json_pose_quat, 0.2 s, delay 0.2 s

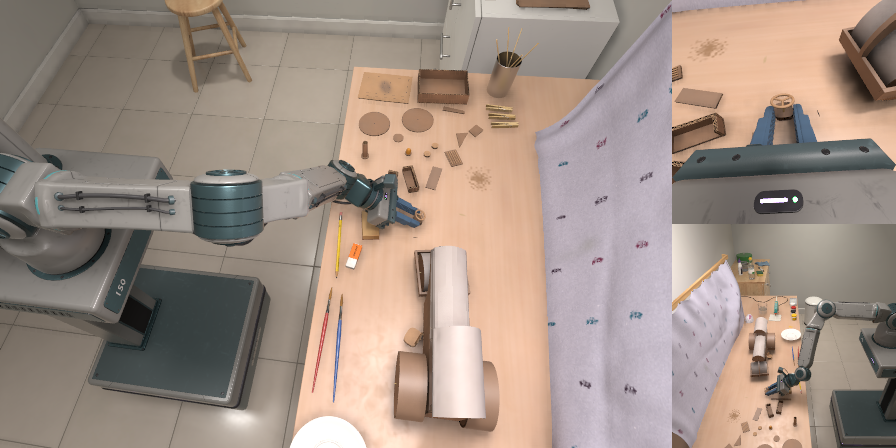R 737 229 17, 81 0 -59, 0 -100 0, 23. Camera 660 -276 889, -11 47 -88, 99 14 -5
{"arm": {"position": [0.737, 0.229, 0.017], "rotation": [0.002, 0.892, 0.002, 0.452], "gripper": 0.023}}

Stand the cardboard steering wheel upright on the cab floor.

{"arm": {"position": [0.739, 0.226, 0.031], "rotation": [0.000, 0.887, 0.004, 0.461], "gripper": 0.019}}
